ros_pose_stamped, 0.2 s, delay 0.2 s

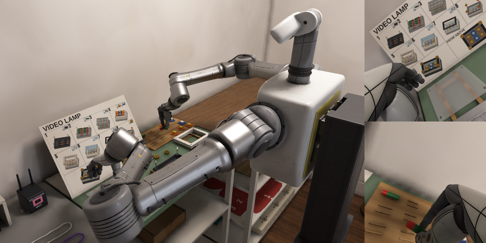R 724 -153 82, 0 1 -100, 96 -29 0, 1, tips 16 36 134, 17 60 135, 7 48 69, -11 45 61. L 537 350 125, 0 0 -100, -100 0 0, 104, tips 8 17 129, 25 -119 131, 6 -119 132, -11 -120 128. Base. Camera -246 914 830, 56 -70 -45, -78 -63 1
right_pose: {position: {x: 0.7242, y: -0.1533, z: 0.0818}, orientation: {x: -0.803, y: -0.596, z: -0.003, w: 0.002}}
right_gripper: {position: 0.0013}
right_thumb: {thumb_x: 0.0162, thumb_y: 0.0364, thumb_z: 0.1342}
right_index: {index_x: 0.0174, index_y: 0.0599, index_z: 0.1354}
right_middle: {middle_x: 0.0070, middle_y: 0.0478, middle_z: 0.0694}
right_ring: {ring_x: -0.0107, ring_y: 0.0448, ring_z: 0.0614}
left_pose: {position: {x: 0.5368, y: 0.3498, z: 0.1246}, orientation: {x: 0.707, y: -0.707, z: -0.001, w: 0.001}}
left_gripper: {position: 0.1037}
left_thumb: {thumb_x: 0.0080, thumb_y: 0.0167, thumb_z: 0.1293}
left_index: {index_x: 0.0247, index_y: -0.1186, index_z: 0.1314}
left_middle: {middle_x: 0.0064, middle_y: -0.1195, middle_z: 0.1317}
left_ring: {ring_x: -0.0111, ring_y: -0.1197, ring_z: 0.1275}
base: {forward: 0.0000, left: 0.0000, turn_left: 0.000}

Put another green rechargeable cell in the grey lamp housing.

right_pose: {position: {x: 0.6654, y: -0.1032, z: 0.1049}, orientation: {x: -0.984, y: -0.177, z: 0.001, w: 0.000}}
right_gripper: {position: 0.0003}
right_thumb: {thumb_x: 0.0181, thumb_y: 0.0547, thumb_z: 0.1283}
right_index: {index_x: 0.0202, index_y: 0.0441, index_z: 0.1289}
right_middle: {middle_x: 0.0069, middle_y: 0.0481, middle_z: 0.0683}
right_ring: {ring_x: -0.0107, ring_y: 0.0458, ring_z: 0.0608}
left_pose: {position: {x: 0.5371, y: 0.3509, z: 0.1239}, orientation: {x: 0.707, y: -0.707, z: -0.001, w: 0.001}}
left_thumb: {thumb_x: 0.0078, thumb_y: 0.0164, thumb_z: 0.1294}
left_index: {index_x: 0.0246, index_y: -0.1184, index_z: 0.1308}
left_middle: {middle_x: 0.0064, middle_y: -0.1200, middle_z: 0.1314}
left_ring: {ring_x: -0.0111, ring_y: -0.1195, ring_z: 0.1276}
base: {forward: -0.0001, left: 0.0001, turn_left: 0.000}
